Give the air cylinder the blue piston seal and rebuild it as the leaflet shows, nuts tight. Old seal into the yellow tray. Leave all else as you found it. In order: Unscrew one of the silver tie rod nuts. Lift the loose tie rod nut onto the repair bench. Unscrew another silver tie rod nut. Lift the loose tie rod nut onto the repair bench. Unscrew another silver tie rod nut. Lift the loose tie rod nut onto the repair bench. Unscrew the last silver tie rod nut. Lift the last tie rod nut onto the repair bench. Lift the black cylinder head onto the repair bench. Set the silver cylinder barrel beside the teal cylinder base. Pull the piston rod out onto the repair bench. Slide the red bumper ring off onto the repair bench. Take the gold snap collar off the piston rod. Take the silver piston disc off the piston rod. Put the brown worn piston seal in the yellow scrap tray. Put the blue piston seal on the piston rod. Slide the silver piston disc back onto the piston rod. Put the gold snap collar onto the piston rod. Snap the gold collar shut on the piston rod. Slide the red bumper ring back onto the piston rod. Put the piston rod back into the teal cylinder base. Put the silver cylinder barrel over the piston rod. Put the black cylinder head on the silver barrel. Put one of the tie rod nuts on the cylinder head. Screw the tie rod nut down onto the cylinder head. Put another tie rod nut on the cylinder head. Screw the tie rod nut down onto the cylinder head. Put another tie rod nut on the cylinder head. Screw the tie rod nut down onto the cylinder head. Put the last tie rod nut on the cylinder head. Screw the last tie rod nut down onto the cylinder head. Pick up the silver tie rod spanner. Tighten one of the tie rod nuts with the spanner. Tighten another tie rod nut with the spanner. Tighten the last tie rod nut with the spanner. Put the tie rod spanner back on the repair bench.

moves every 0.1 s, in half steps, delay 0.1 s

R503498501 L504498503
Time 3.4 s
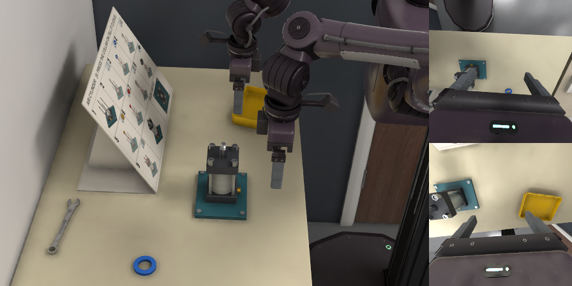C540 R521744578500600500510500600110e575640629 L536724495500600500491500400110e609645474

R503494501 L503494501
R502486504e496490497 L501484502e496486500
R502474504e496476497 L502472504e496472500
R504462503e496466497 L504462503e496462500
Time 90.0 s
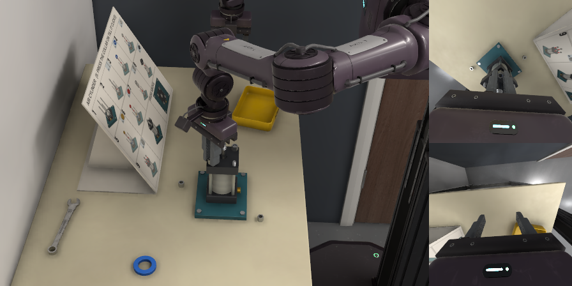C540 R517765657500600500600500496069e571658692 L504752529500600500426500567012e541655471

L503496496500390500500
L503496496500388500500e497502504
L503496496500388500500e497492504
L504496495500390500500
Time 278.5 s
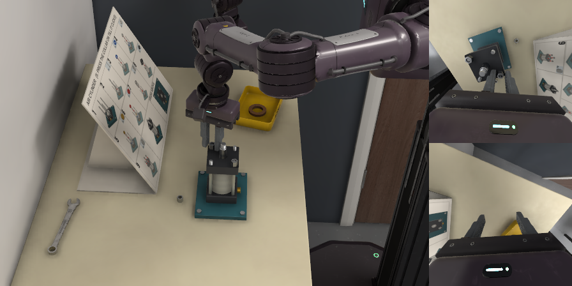C540 R514768646500600500592500538070e561656686 L504752542500600500405500531020e535655480

L502496499500398500480e498504501
L504498498500436500500
hold
hold
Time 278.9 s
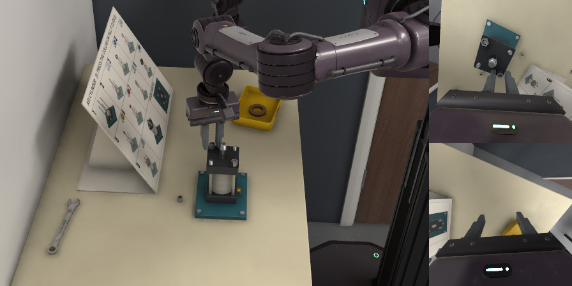C540 R514768646500600500592500538070e561656686 L504752542500600500404500473020e535655480

hold
hold
hold
hold
L502500499500548500500e498486505
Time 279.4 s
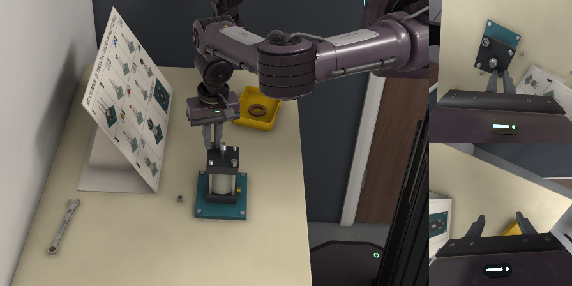C540 R514768646500600500592500538070e561656686 L504752542500600500404500473012e535656480

L502500499500598500500
L502500499500614500500
L502500499501616502500e498474513
L502500499501616502500
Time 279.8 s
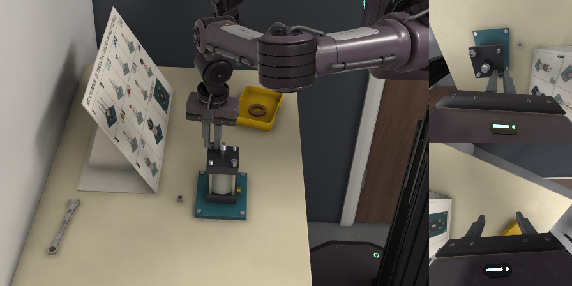C540 R514767646500600500592500538070e561656686 L504752542500600500405500531012e535652481

L502500499500616500500
L502500499500616500500
L502500499500614500500e498472517
L502500499500614500500
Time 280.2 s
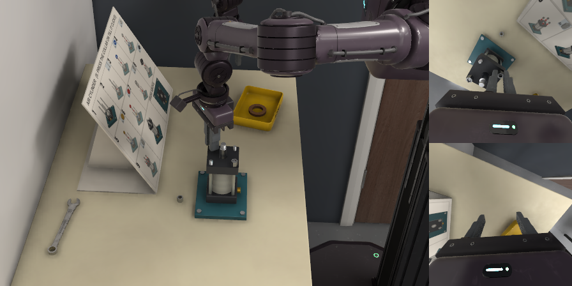C540 R514768646500600500592500538070e561656686 L504752542500600500465500594012e535647484

L503500496501616502500
L503500496501616502500e499492507
L503500496500614500500e497502504
L503500496500614500500e497504504
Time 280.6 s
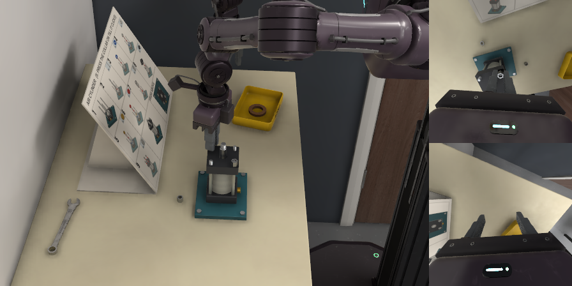C540 R514768646500600500592500538070e561656686 L504752542500600500550500587012e535642486

L503500496498616501500e498498508
L503500496498616501500e497502504
L501500497500616500500e496508502
L501500497500616500500
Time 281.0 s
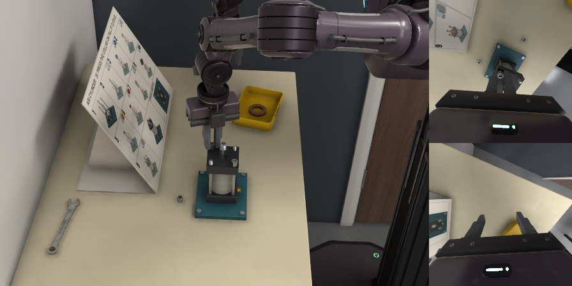C540 R514768646500600500592500538070e561656686 L504752542500600500599500516012e535642486

L501500497501616502500
L501500497501616502500
L501500497498606501510
L500500496498566501508
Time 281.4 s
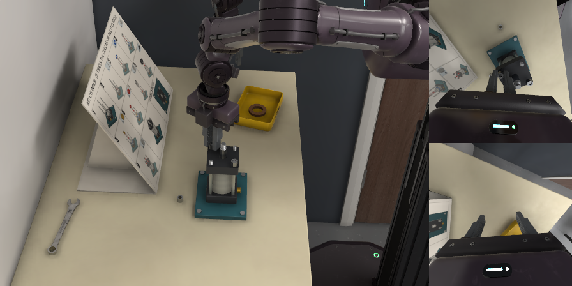C540 R514768646500600500592500538070e561656686 L505752542500600501575500434012e535638489

hold
hold
L502498499500492500500
L504498500500452500500
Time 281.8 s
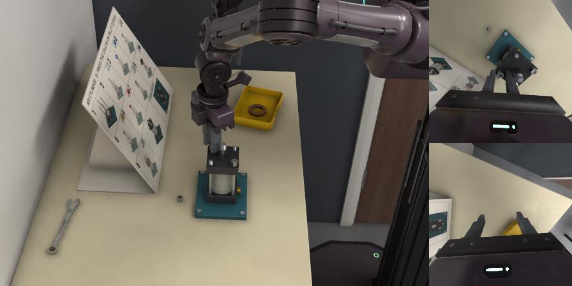C540 R513768646500600500592500538070e561656686 L504752542500600500553500415020e535636490

L504498500501408502500
L504498498501390502500
L501498497500388500500
L501500497500386500500
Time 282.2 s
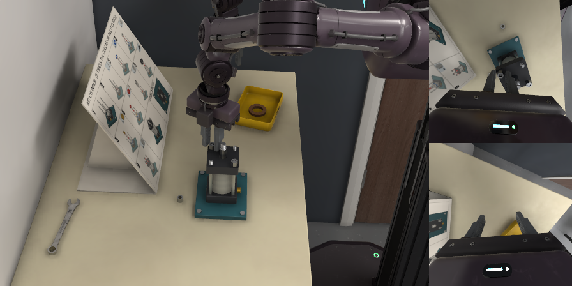C540 R514768646500600500592500538070e561656686 L504752542499600500591501458020e535641487

L504500498502386499500
L504500498500386500500
L502500499500386500500e497526495
L502498499500388500500
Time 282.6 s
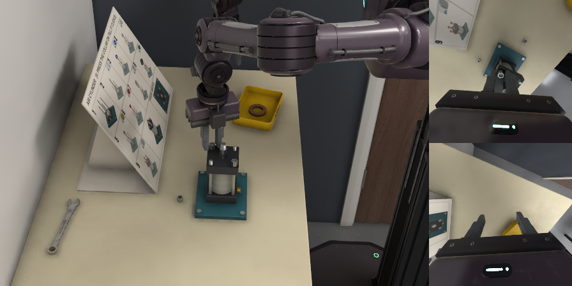C540 R514768646500600500592500538070e561656686 L504752542500600500591500542020e535648483

L502498499500386500500
L504500498500386500500e500522496
L504500498500386500500
L502498499500386500500
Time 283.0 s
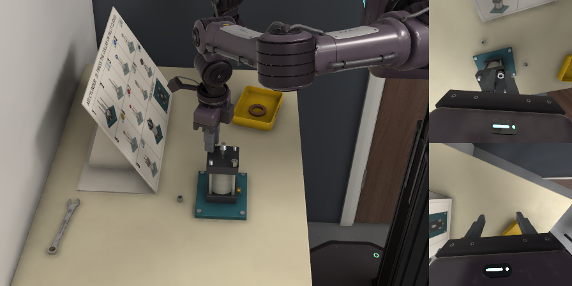C540 R514768646500600500592500538070e561656686 L504752542500600500526500597020e535653481

L502498499500388500500e498508501
L502500499500388500500e498498501
L502498499500386500500e498502501
L504500498500386500500e498498505
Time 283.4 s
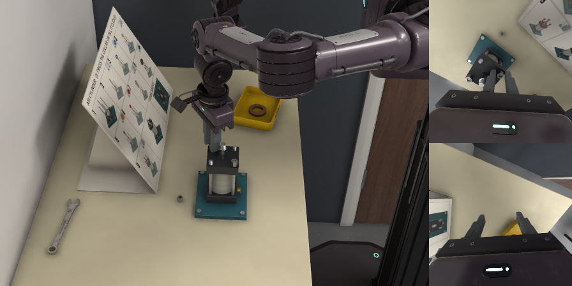C540 R514767646500600500592500538070e561656686 L504752542500600500443500582020e535655480

L504500498500386500500
L504498498500386500500e498502501
L501496497500388500500e497498504
L502500499500388500500e497500504
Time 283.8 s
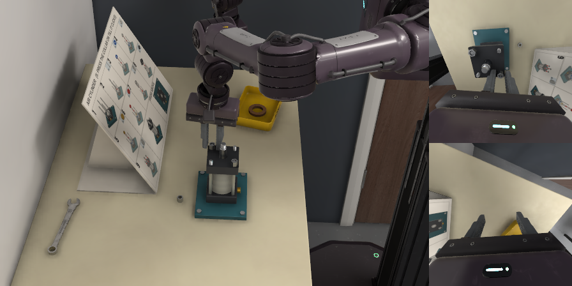C540 R514767646500600500592500538070e561656686 L504752542500600500400500508020e535655480

L504502498500386500500e498502505
L502498499500386500500e498502501
L502498499502394499480e497496504
L502498499502434499500
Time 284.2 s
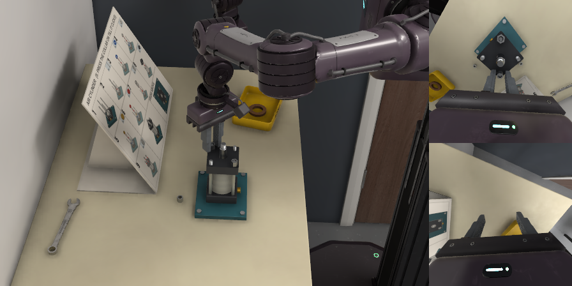C540 R514768646500600500592500538070e561656686 L504752542499600500429500430020e535656480

L504500498500478500500
hold
hold
hold
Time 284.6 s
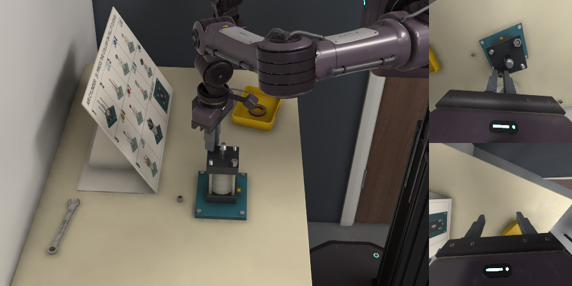C540 R514768646500600500592500538070e561656686 L504752542500600500453500412012e535655480

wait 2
L501498497500550500500
L501498497500600500500e496480514
L501498497500616500500
L501498497498618501500e497474515
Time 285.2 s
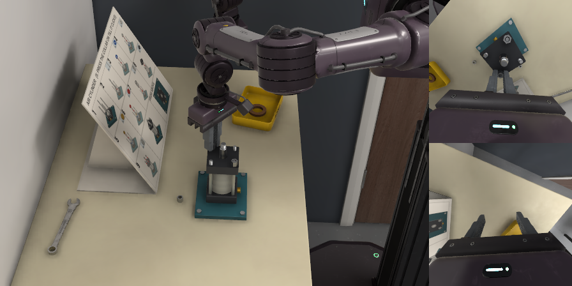C540 R514768646500600500592500538070e561656686 L504752542500600500424500435012e535653481

L501498497499618503500
L501498497501618502500e498472517
L501498497500618500500
L501498497499616503500
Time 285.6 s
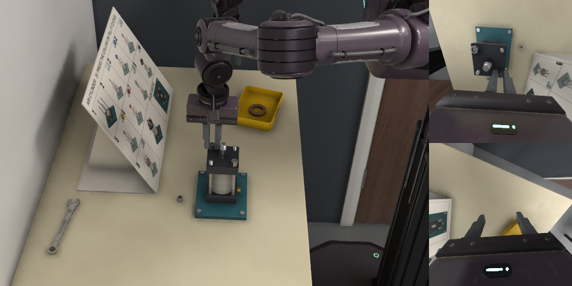C540 R514768646500600500592500538070e561656686 L504752542500600500402500520012e535647484

L501498497499616503500e499472519
L501498497500618500500e498488513
L501498497500618500500
L501498497501616502500e499500503
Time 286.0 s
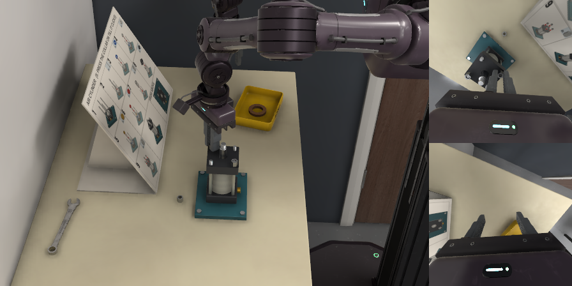C540 R514768646500600500592500538070e561656686 L504752542500600500455500589012e535642486

L501498497501616502500e498506501
L501498497501616502500e498506501
L501498497501616502500e498506501
L501498497501618502500
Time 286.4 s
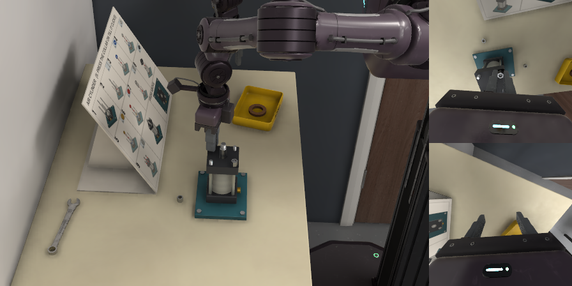C540 R514768646500600500592500538070e561656686 L504752542500600500541500591012e535642487

L501498497501618502500e499500503
L501498497500618500500
L501498497500616500500e498506501
L501498497501616502500e498508501
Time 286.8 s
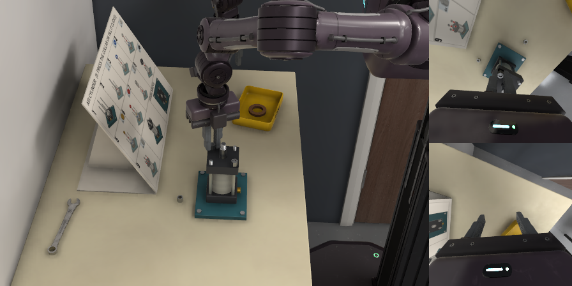C540 R514768646500600500592500538070e561656686 L504752542500600500597500524012e535641487

L501498497501618502500e498506501
L501498497500610500510
L501498497500568500508
hold
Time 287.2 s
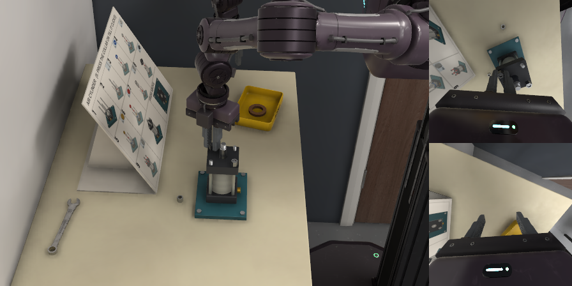C540 R514768646500600500592500538070e561656686 L504752542500600500581500441012e535641487

hold
L504500498500492500500
L504500498500454500500
L504500498500412500500
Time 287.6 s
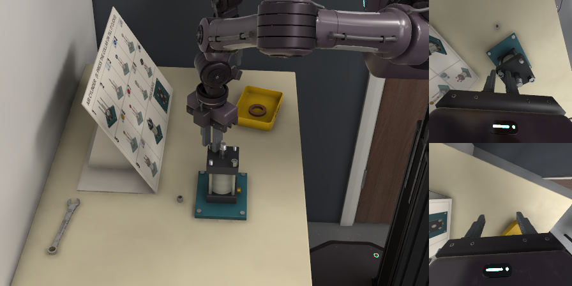C540 R513768646500600500592500538070e561656686 L504752542500600500576500435020e535641487

L502500499501394502500
L502498499500392500500
L504498498500392500500
L504500498500390500500e499522494
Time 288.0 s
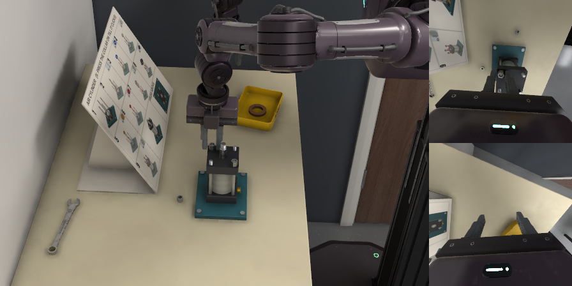C540 R514768646500600500592500538070e561656686 L504752542500600500600500504020e535646484

L502500499500390500500
L502498499500392500500
L504498498500392500500
L502498499500392500500
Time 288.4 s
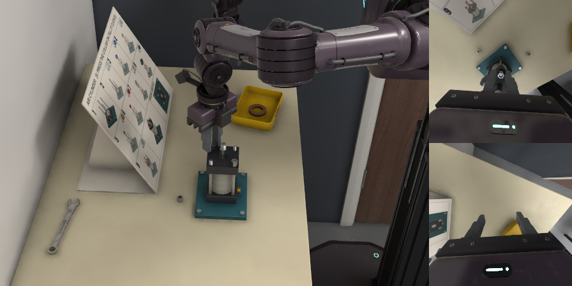C540 R514768646500600500592500538070e561656686 L504752542500600500564500577020e535652482

L502500499500392500500e498518501
L502500499500390500500
L504498498500390500500e499500503
L504498498500392500500
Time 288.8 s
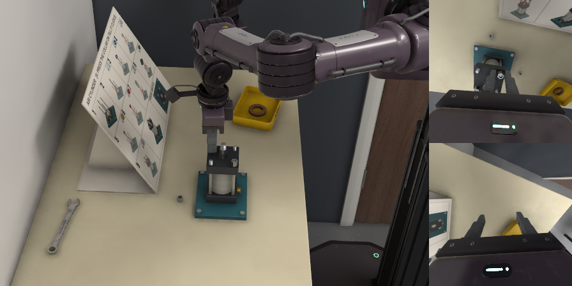C540 R514768646500600500592500538070e561656686 L504752542500600500485500599020e535656480

L502498499500392500500e497496504
L502500499500390500500e497498506
L502500499500390500500e497504504
L504500498500392500500e498500501
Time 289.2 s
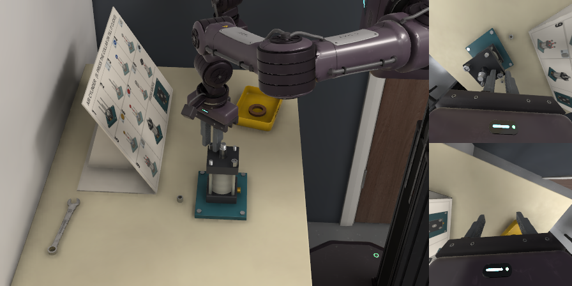C540 R514767646500600500592500538070e561656686 L504752542500600500417500555020e535655480

L502498499500392500500
L502498499500398500480e498494508
L504500498500438500500
L502496499500478500500
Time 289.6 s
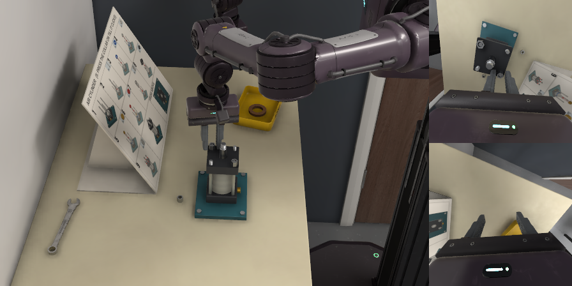C540 R514768646500600500592500538070e561656686 L504753542500600500403500477020e535655480

hold
hold
hold
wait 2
L501498497500550500500e498484508
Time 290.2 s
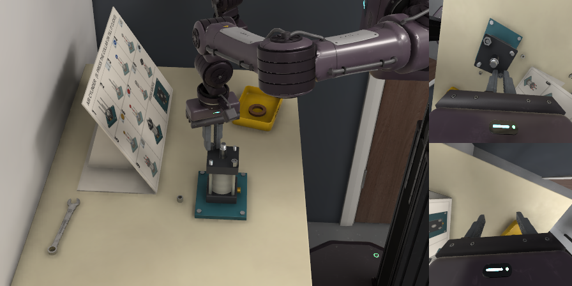C540 R514768646500600500592500538070e561657686 L504752542500600500405500468012e535655481

L501498497500600500500
L501498497501616502500
L501498497501618502500
L501498497499618503500e496470518
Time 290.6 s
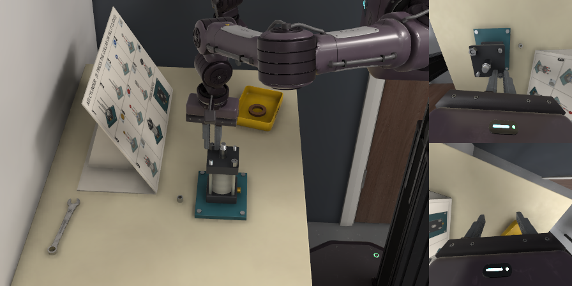C540 R514768646500600500592500538070e561657686 L504752542500600500404500527012e535651482

L501498497499616503500
L501498497500616500500
L501498497500616500500
L501498497501616502500e498472522
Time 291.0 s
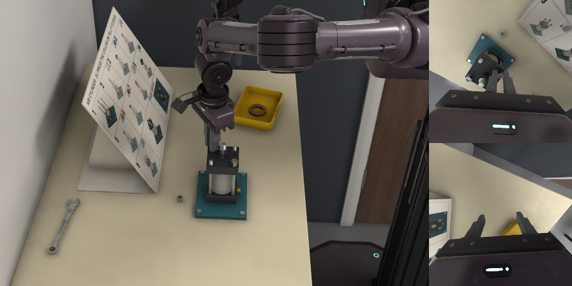C540 R514768646500600500592500538070e561656686 L504752542500600500461500592012e535645484

L501498497501616502500e499482512
L501498497499616503500e498498505
L501498497501616502500e498506501
L501498497501616502500e498506501
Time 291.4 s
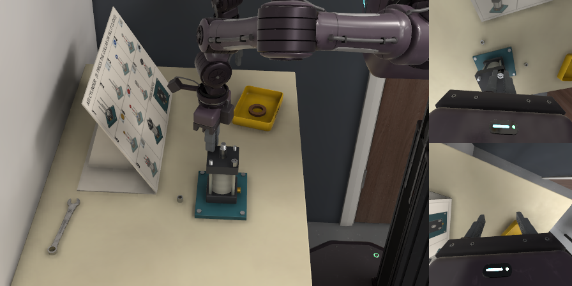C540 R514768646500600500592500538070e561656686 L504752542500600500547500588012e535642487

L501498497501616502500e499500503
L501498497500616500500e497506504
L501498497500616500500
L501498497501616502500e498498505
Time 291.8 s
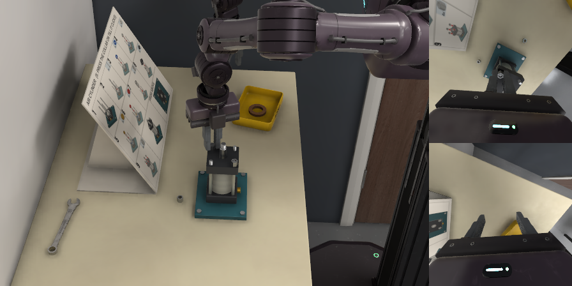C540 R514768646500600500592500538070e561656686 L504753542500600500598500519012e535642486

L501500497501618502500e498498505
L501500497501618502500
L501500497501608502510
L501498497498568501508
